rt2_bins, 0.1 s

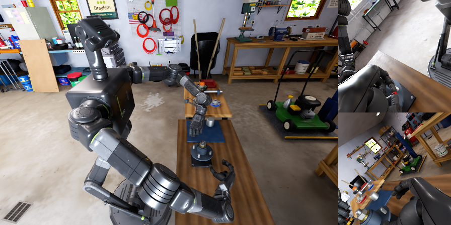R 527 -135 120, -34 92 -17, 94 35 0, 55, tips 15 12 125, 23 82 126, 7 82 125, -10 40 66, -21 40 59. L 419 68 131, 0 1 -100, 40 92 1, 0, tips 17 -36 106, 19 -54 108, 6 -44 65, -10 -43 57, -22 -41 52. Base. Camera 349 -615 776, -8 81 -57, 100 7 -4

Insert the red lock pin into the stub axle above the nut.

0 128 128 128 128 128 128 109 128 128 128 128 128 128 128 128 128 128 128 128 128 128 128 128 115 129 128 128 155 255 128 128 128 128 128 128 128 128 128 128 128 128 128 128 128 128 128 128
